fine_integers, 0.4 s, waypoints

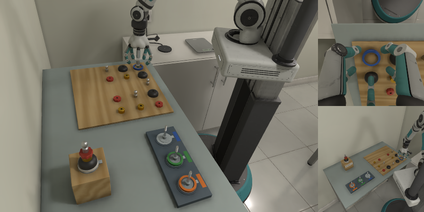R 522 -113 53, 0 0 -100, 52 86 0, 82, tips 0 -49 147, 47 -15 146, 29 40 146, -29 40 146, -47 -15 146. Base. Camera 410 992 668, -2 -77 -64, -100 -5 8
52247,-11289,5295,-8436,-30234,-22,8230,0,-4913,14676,4689,-1529,14621,2877,3974,14615,-2884,3994,14629,-4674,-1493,14641,0,0,0

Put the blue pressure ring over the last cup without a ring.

52230,-11125,5289,-8445,-30237,-14,8217,0,-4921,14674,4745,-1525,14624,2849,3952,14610,-2915,4028,14632,-4682,-1486,14644,-5,19,0
